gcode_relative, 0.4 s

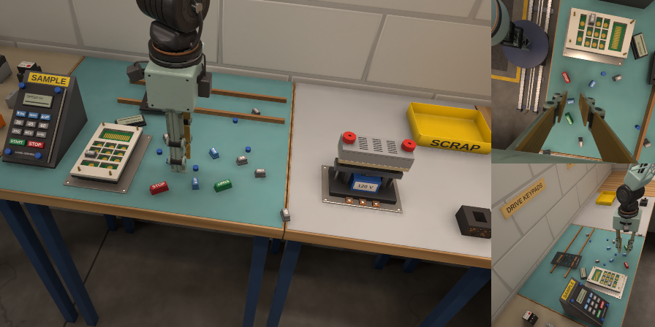R 555 -272 87, 0 2 -100, 100 4 0, 33. Camera -35 -448 669, 71 5 -70, 13 -99 6

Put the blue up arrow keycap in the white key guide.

G91 G1 X-1.5 Y-24.0 Z-27.9 A0.0 B0.0 C11.4 S33.4
